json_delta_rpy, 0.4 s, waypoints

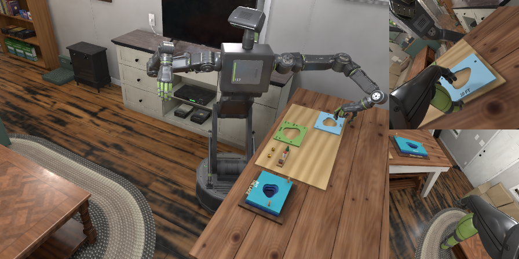R 300 -417 1089, 0 0 -100, 100 0 0, 96, tips 15 -12 123, 21 106 124, 4 106 125, -13 107 122, -28 104 102. L 223 560 904, -3 -7 -100, 48 87 -8, 55, tips 15 -12 124, 23 -82 125, 7 -82 125, -10 -40 66, -22 -39 59. Base. Camera 1640 -300 1829, -81 1 -58, 0 100 2

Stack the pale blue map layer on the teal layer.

{"right": {"position": {"x": -0.8, "y": -0.5, "z": 0.0}}, "left": {"position": {"x": -1.0, "y": 2.7, "z": -43.3}, "rotation": {"roll": 0.8, "pitch": 0.0, "yaw": -1.0}, "thumb": {"thumb_x": 0.1, "thumb_y": 1.0, "thumb_z": 0.1}, "index": {"index_x": -0.1, "index_y": 0.2, "index_z": 0.0}, "middle": {"middle_x": 0.0, "middle_y": 0.2, "middle_z": 0.0}, "ring": {"ring_x": 0.0, "ring_y": -0.4, "ring_z": -0.1}, "little": {"little_x": 0.3, "little_y": 0.0, "little_z": -0.6}}, "base": {"forward": 0.1, "left": -0.1, "turn_left": 0.0}}
